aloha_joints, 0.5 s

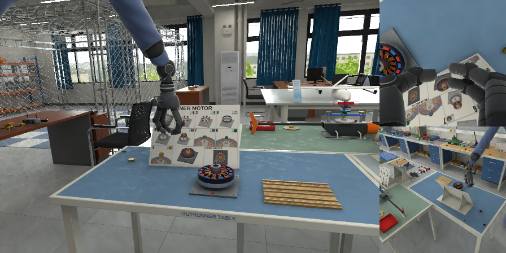R joints 10 135 -70 105 -26 31 67, 224 -938 173, 2 0 -100, 92 40 2, 20, tips 0 -22 158, 15 20 160, -15 20 160. Torso joints 657. Base. Camera -763 -633 441, 90 -36 -23, -38 -92 -4
[0.169, 2.362, -1.224, 1.838, -0.458, 0.539, 1.175, 0.13, 0.000, -0.022, 0.158, 0.015, 0.020, 0.160, -0.015, 0.020, 0.160, 0.657, 0.000, 0.000, 0.000]

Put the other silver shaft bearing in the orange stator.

[0.112, 2.302, -0.936, 1.880, -0.621, 0.486, 1.654, 0.13, 0.000, -0.022, 0.159, 0.015, 0.021, 0.160, -0.015, 0.021, 0.160, 0.657, 0.000, 0.000, 0.000]
